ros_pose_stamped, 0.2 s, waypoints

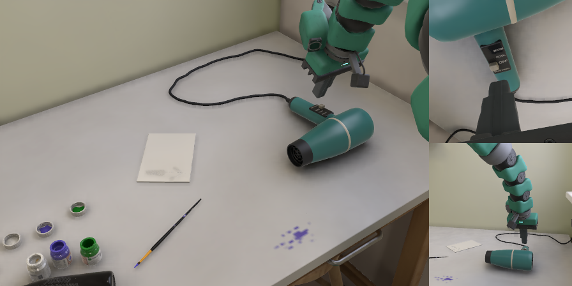R 720 251 84, 28 24 -93, -70 72 -2, 0. Camera -164 207 633, 75 23 -62, 27 -96 -4
pose: {position: {x: 0.7203, y: 0.2508, z: 0.0839}, orientation: {x: -0.371, y: 0.909, z: 0.060, w: 0.179}}
gripper: {position: 0.0000}

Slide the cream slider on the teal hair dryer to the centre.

pose: {position: {x: 0.7291, y: 0.2557, z: 0.0672}, orientation: {x: -0.371, y: 0.909, z: 0.059, w: 0.181}}
